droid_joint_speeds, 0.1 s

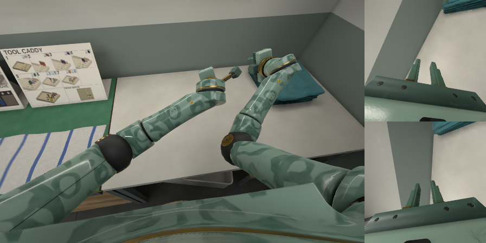R joints 41 -14 43 94 160 78 8, 628 -386 1067, 86 -6 -50, -50 -25 -83, 26. L joints 50 -15 -64 73 13 -79 14, 547 -184 1067, 82 -28 -50, -57 -28 -77, 26. Torso joints 431. Base. Head -8 56. Camera 108 -10 1456, 55 -8 -83, -14 -99 0

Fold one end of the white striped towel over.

[0.00, 0.00, 0.00, -0.01, 0.00, -0.01, 0.00, 0.76, 0.00, 0.00, 0.00, 0.01, 0.01, 0.00, 0.00, 0.77, 0.000, 0.045, 0.135, 0.46, 0.00, 0.00]
